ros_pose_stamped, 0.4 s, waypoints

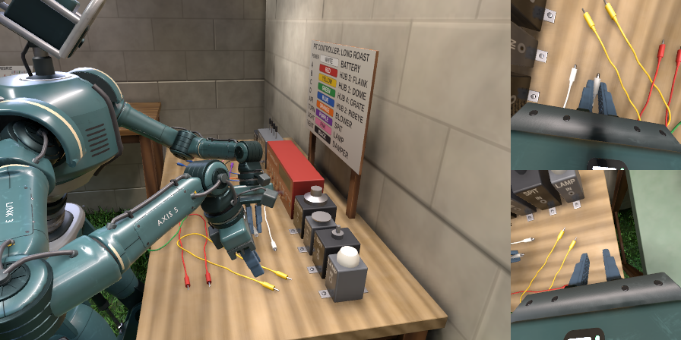R 447 -317 142, 41 1 -91, 1 -100 0, 26. L 491 -68 58, 3 -41 -91, -100 -4 -1, 11. Base. Camera 350 -854 579, 16 90 -40, 99 -17 1
right_pose: {position: {x: 0.4472, y: -0.3168, z: 0.1423}, orientation: {x: -0.978, y: -0.004, z: -0.209, w: 0.003}}
right_gripper: {position: 0.0258}
left_pose: {position: {x: 0.4907, y: -0.0680, z: 0.0582}, orientation: {x: 0.703, y: -0.679, z: 0.155, w: 0.142}}
left_gripper: {position: 0.0107}
base: {forward: 0.0000, left: 0.0000, turn_left: 0.000}

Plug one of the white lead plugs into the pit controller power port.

right_pose: {position: {x: 0.4470, y: -0.3167, z: 0.1424}, orientation: {x: -0.978, y: -0.004, z: -0.209, w: 0.002}}
left_pose: {position: {x: 0.5021, y: 0.0176, z: 0.0830}, orientation: {x: 0.790, y: -0.576, z: 0.174, w: 0.121}}
left_gripper: {position: 0.0003}
